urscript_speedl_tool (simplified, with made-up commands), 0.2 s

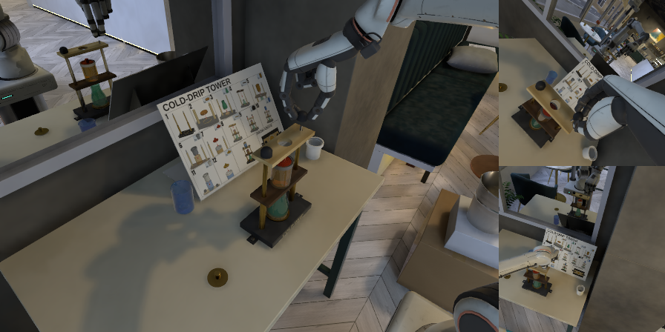R 134 376 661, 1 100 4, -90 -1 43, 18, tips 21 47 176, 33 86 178, 9 86 178, -14 61 80, -31 59 72. Base. Camera 689, 1 64 77, 100 -2 0

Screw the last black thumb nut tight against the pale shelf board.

speedl(in_tool([-0.003, -0.001, 0.010, 0.01, -0.02, -0.03]), a=5)
rq_move(249)
set_thumb([0.000, 0.000, 0.000])
set_index([0.000, 0.000, 0.000])
set_middle([0.000, 0.000, 0.000])
set_ring([0.000, 0.000, 0.000])
set_little([0.000, 0.000, 0.000])
set_base([0.000, 0.000, 0.00])
